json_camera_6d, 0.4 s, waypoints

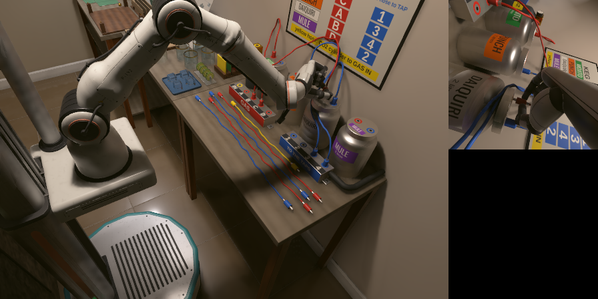R 392 -230 1104, 91 10 40, -18 -77 61, 3, tips 25 49 154, 26 82 157, 9 64 89, -15 62 79, -31 60 72. Base. Camera 866, 2 -69 -72
{"arm": {"position": [0.392, -0.230, 1.104], "rotation": [-0.371, 0.631, 0.682, -0.183, -0.769, 0.612], "gripper": 0.003, "thumb": [0.025, 0.049, 0.154], "index": [0.026, 0.082, 0.157], "middle": [0.009, 0.064, 0.089], "ring": [-0.015, 0.062, 0.079], "little": [-0.031, 0.060, 0.072]}, "base": [0.000, 0.000, 0.000]}

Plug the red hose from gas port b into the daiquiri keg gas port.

{"arm": {"position": [0.392, -0.229, 1.106], "rotation": [-0.372, 0.631, 0.681, -0.183, -0.769, 0.613], "gripper": 0.000, "thumb": [0.027, 0.062, 0.149], "index": [0.028, 0.069, 0.150], "middle": [0.009, 0.064, 0.088], "ring": [-0.014, 0.062, 0.079], "little": [-0.030, 0.059, 0.072]}, "base": [0.000, 0.000, 0.000]}
